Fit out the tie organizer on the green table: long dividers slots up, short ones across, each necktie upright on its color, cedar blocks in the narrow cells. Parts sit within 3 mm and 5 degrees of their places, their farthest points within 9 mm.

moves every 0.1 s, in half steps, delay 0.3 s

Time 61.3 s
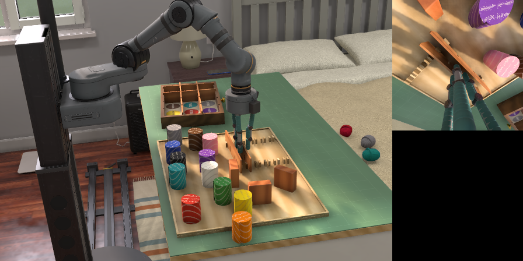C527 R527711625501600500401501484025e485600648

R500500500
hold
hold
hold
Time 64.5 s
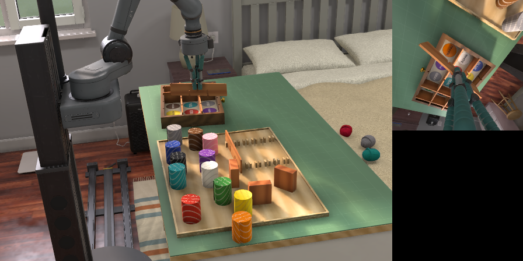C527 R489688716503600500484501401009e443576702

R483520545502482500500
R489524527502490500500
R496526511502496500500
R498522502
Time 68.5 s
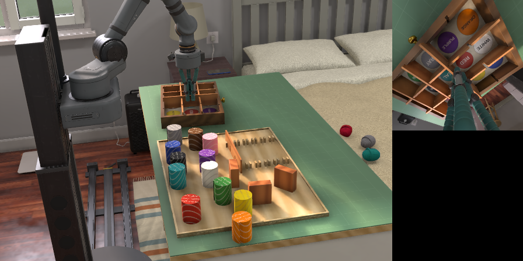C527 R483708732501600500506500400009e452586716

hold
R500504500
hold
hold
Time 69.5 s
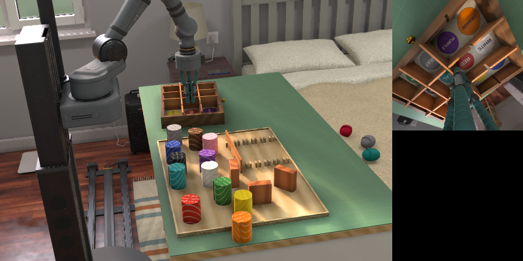C527 R483710732501600500506500400009e453587716

hold
hold
hold
R500500500500500500513
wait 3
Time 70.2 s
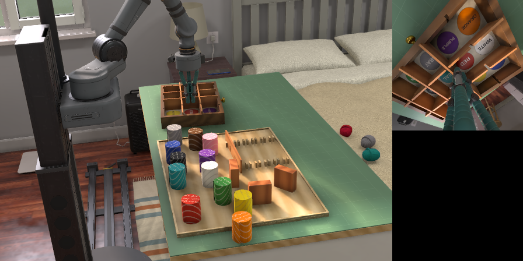C527 R483710732501600500506500400009e453587716

hold
hold
R500478500
R502454500
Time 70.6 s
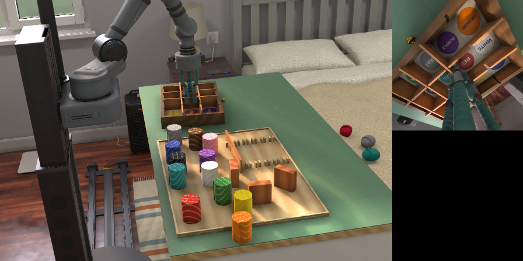C527 R483710732501600500506500400022e453587716

R504442489500504500500
R508444472500510502500
R519454445500522502500
R529466418500532500500
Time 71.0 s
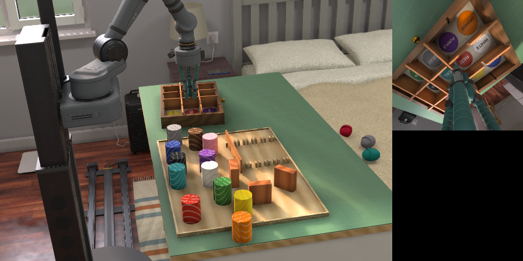C527 R483701731501600500505500400022e448582713

R533478405500536500500
R532484403500538502500
R532488403498538502500
R534490403498538500500
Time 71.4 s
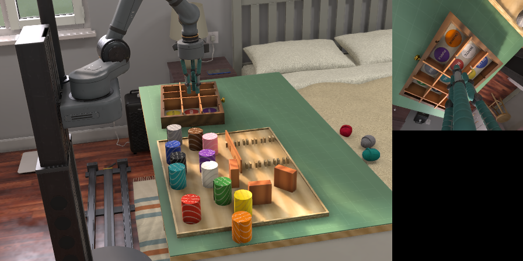C527 R488693715501600501483501401022e447578702

R534492403498538500500
R534494403498538500500
R534498403498538500500
R535498405500538500500
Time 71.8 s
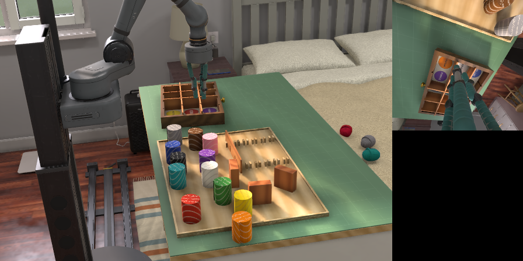C527 R496691693501600501456501410022e452577691

R532498403500538500500
R532500403498538500500
R534502403498538500500
R535504405498538500500
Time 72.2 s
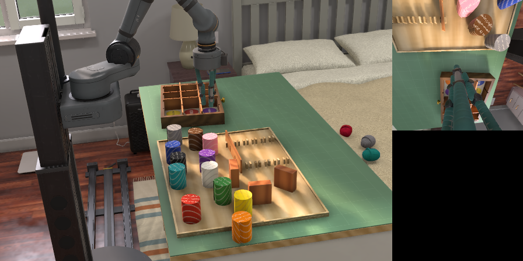C527 R503690671500600501432501427022e458578679

R534506403498538500500
R534506403500538498500
R533508405500536498500
R531512407498534500500
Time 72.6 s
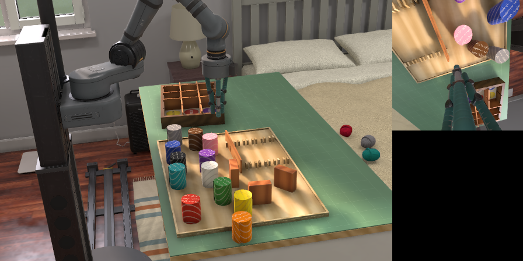C527 R510691650499600501413500450022e467581667

R528516420498532500500
R523518436500526498500
R515520458500516498500
R508522478498508498500
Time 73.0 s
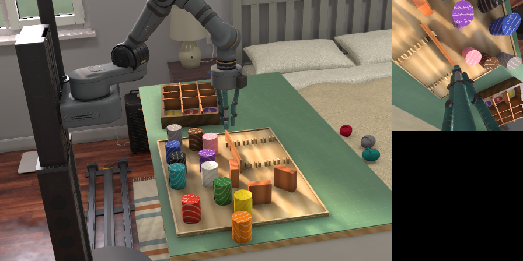C527 R517694630499600501403499475022e474587653

R505514493498504498500
R500504500
hold
R500500500
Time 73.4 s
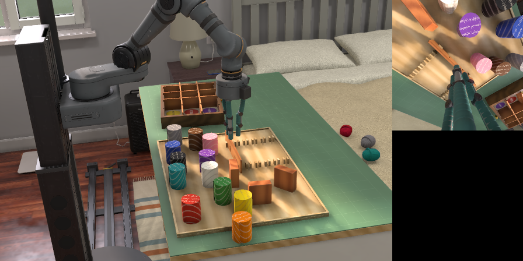C527 R519698623500600500401500483022e478590648

hold
hold
hold
hold
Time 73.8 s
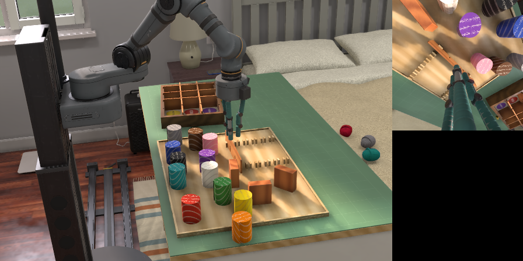C527 R519698623500600500401500484022e477590649

R498520500
R498540498e510524498
R498548498
R500542500
R500534500
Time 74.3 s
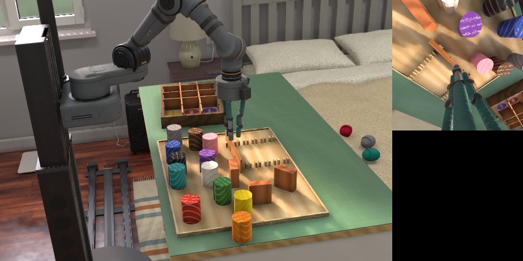C527 R519701624500600500401500483022e479592648

R500528500
R500516500
hold
hold
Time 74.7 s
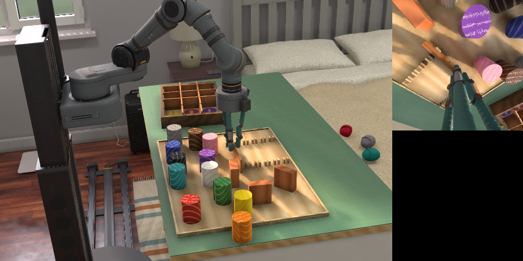C527 R519709623500600500401500484022e481597647

R500500500500500498478
hold
hold
hold
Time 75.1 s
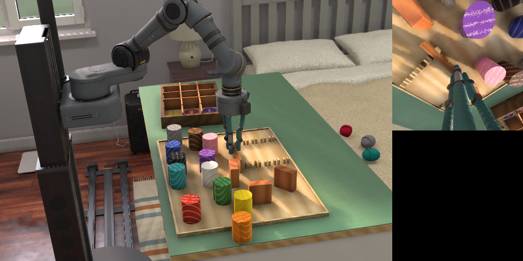C527 R519711623500600500401500483022e481597647

hold
hold
hold
R500500500500500500500
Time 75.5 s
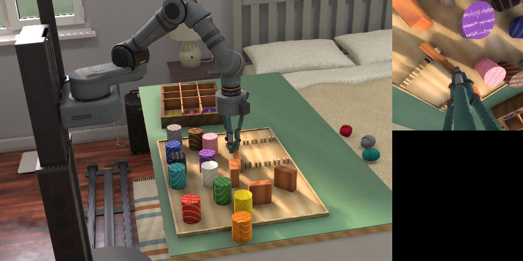C527 R519711623501600500401501484012e481597647

hold
hold
R500474500
R498450502500498500500
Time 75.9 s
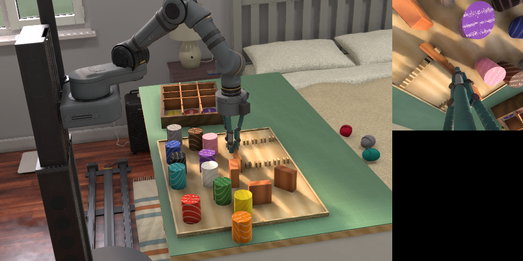C527 R519711623501600500401501484010e481597647

R495440513500492500500
R488442531500486500500
R479454554500476500500
R470468572500468502500
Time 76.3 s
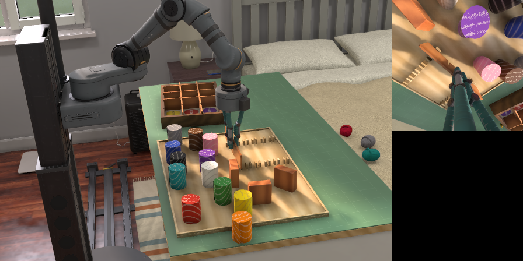C527 R518704624501600500402501482010e478592649

R468476579500464502500
R470482578500462500500
R470488578502464500500
R468490579502464502500
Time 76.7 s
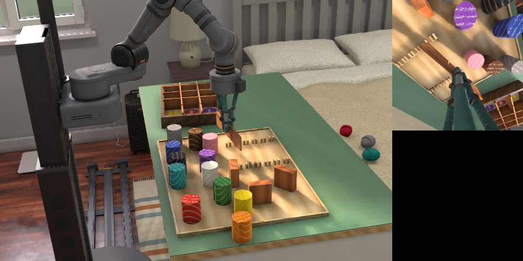C527 R514694636501600500407501463010e470584660

R468490579500462502500
R468492579500462500500
R468494579500464500500
R468496579500464500500
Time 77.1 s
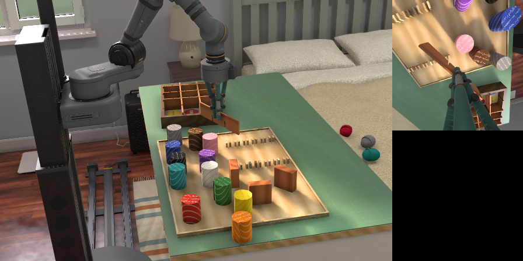C527 R507692654502600500421501438010e462579672

R470496578500464500500
R470498578502464500500
R468498579502464500500
R469498576500462500500
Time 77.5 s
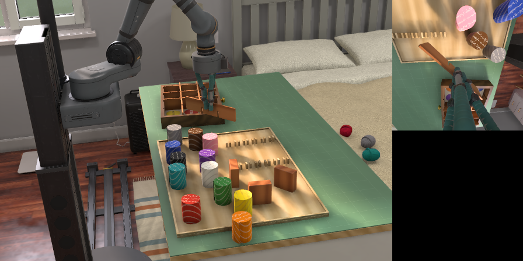C527 R500690671502600500442501419010e454576682

R469500576500462500500
R470502578500464500500
R470504578500464500500
R469504574500466500500
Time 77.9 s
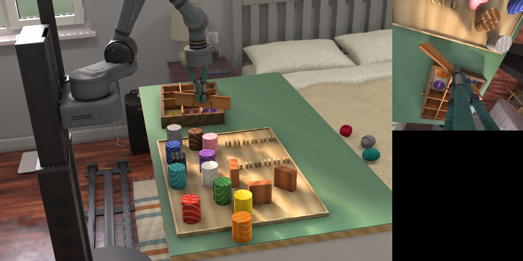C527 R493690689503600500467501406010e447575690

R473506565500470500500
R479508554502474500500
R486512540502480500500
R491516524500488500500
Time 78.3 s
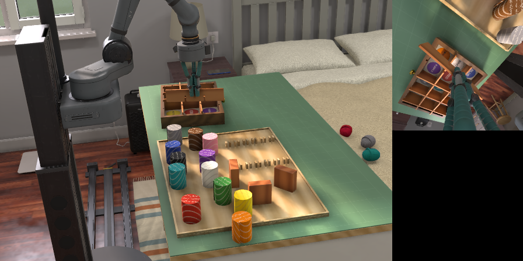C527 R487691706503600500493500400010e443575698

R494520511
R498520502
R500512500502500500500
hold
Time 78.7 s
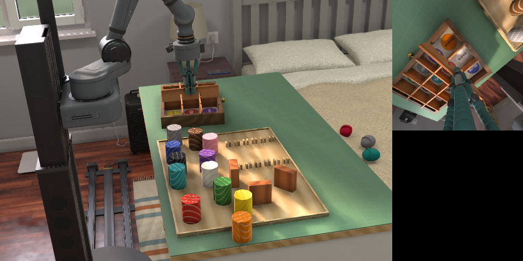C527 R484694713503600500506500400010e444576702

hold
hold
hold
hold
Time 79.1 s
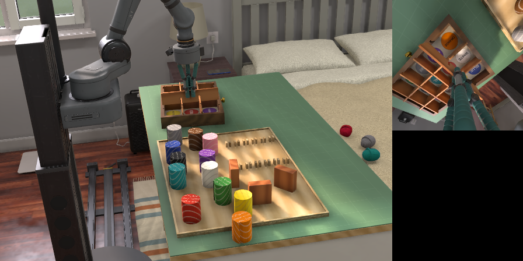C527 R484696713503600501506501400010e445577702

hold
R500502500
R502506500
R504510499
R504510499
R504510499
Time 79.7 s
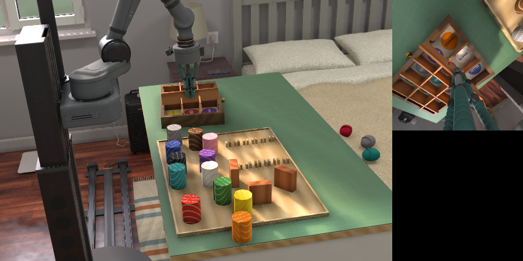C527 R484697713503600501506501400010e445577702

R502510498
R500508498
R500508500
R500508500498500500500
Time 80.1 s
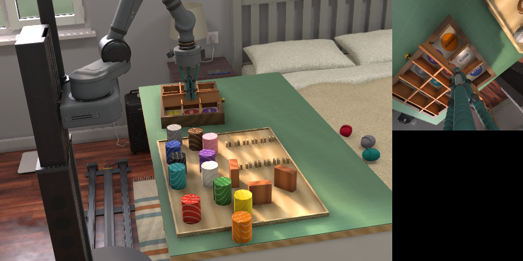C527 R484699713503600501506501400010e448578702

R500508500
R498508500500500500500
R496506501
R498506500
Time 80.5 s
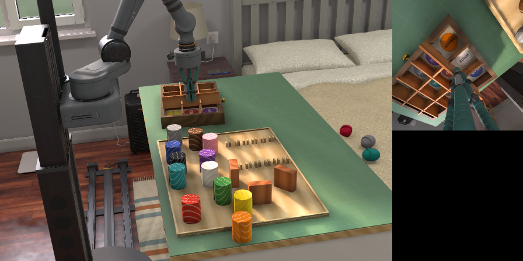C527 R484701713503600500506500400010e449579703

R498506500
R500508500
R500510500500500502500
R500512500
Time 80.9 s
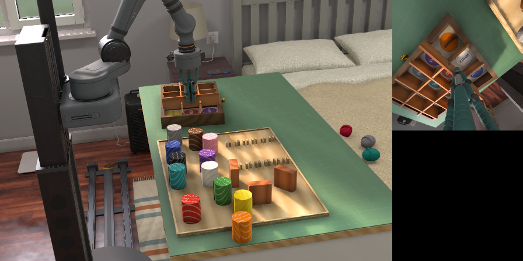C527 R484702713503600501506501400010e449579703

R502512500499500504500
R502512502
R502512502
R500512500
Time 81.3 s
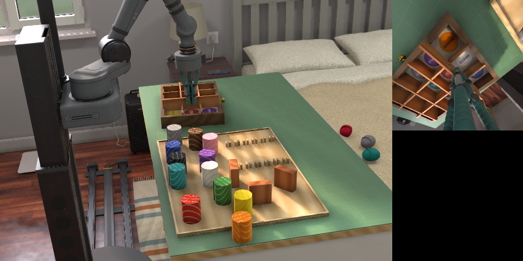C527 R484704713501600501506500400010e452581704

R500510500
R500510500
R500512500
R500512500
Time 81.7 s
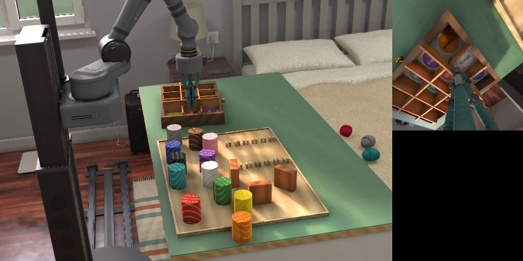C527 R484706713501600500506500400010e454582704

R500510500
R500510500
R500512500
R500512500
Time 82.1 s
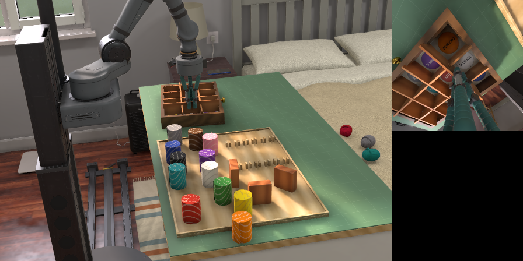C527 R484708713500600500506500400010e456583705

R500510500
R500508500
hold
hold
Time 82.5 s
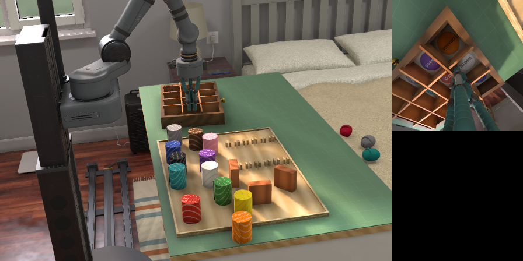C527 R484711713500600500506500400009e458584705

R500500500
hold
hold
hold
R500500500500500500512
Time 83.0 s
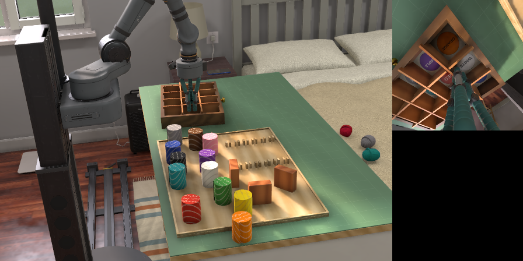C527 R484711713501600500506500400009e458584705

hold
hold
hold
hold
hold
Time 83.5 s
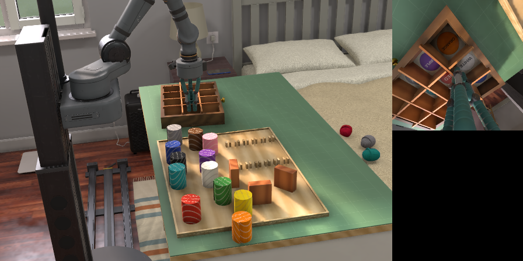C527 R484711713501600500506500400020e458584705

R500480502
R500458502
R500442500
R498438492500500502540
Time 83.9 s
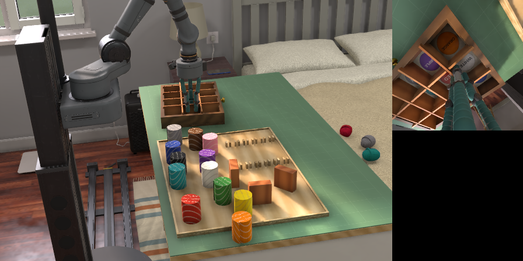C527 R484709713500600500506500400022e456583705

R493450469500504502540
R487468441500510500540
R480480418500514500540
R477488405498514502537
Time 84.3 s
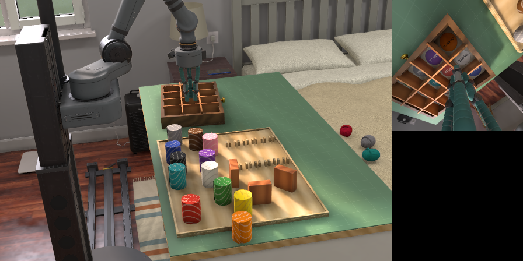C527 R484697711500600501505501400026e447577700

R476492399498514502500e479492461
R476496399498516502500e477498470
R473498402498516500500e483500471
R475500401498514500500e489502470
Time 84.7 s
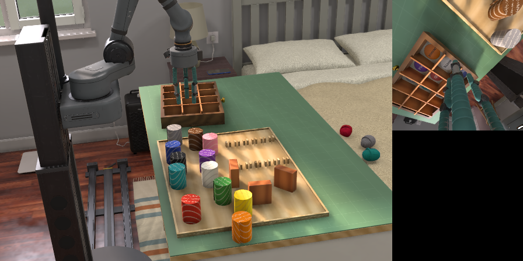C527 R479693691501600501494501400059e442573690

R479504400498514502500e497506468
R477506405497514503500e501510467
R480508418496512501500e505508466
R486512434496510501500e509508467
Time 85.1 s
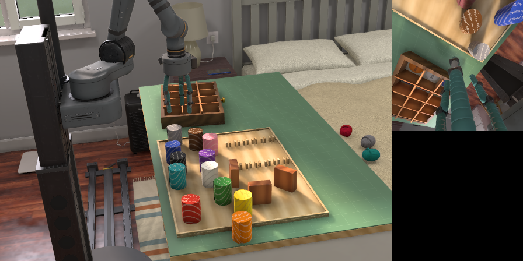C527 R474693669500600502483502401070e439574683

R490516455498508502500e509508476
R493518477498504500500e512510481
R496512491
hold
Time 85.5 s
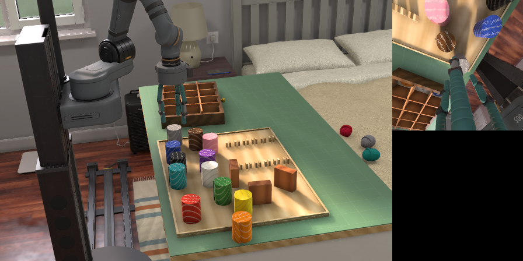C527 R470696654500600501475501403070e440576676

hold
hold
hold
R502516498
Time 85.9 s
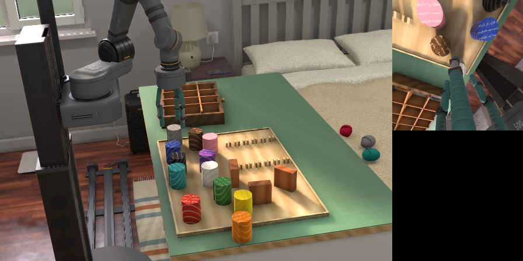C527 R470697653500600500475500403070e441576675

R501532496
R500532498
R500524500
R498514500
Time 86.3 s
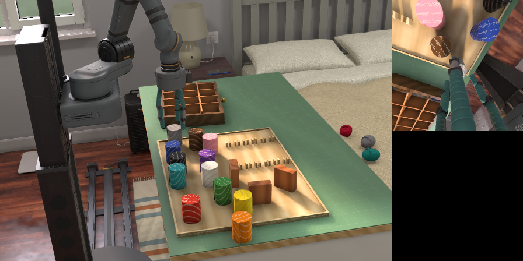C527 R470701653500600500475500403070e444578673

hold
hold
R500500500500500500471
hold
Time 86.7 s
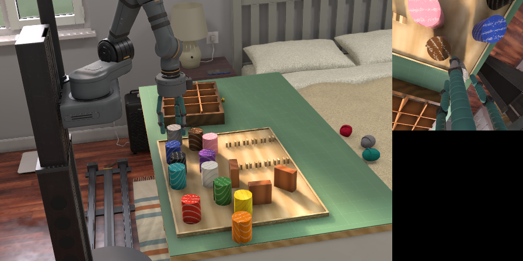C527 R470704653500600500475500403070e446579671

hold
hold
hold
hold
hold
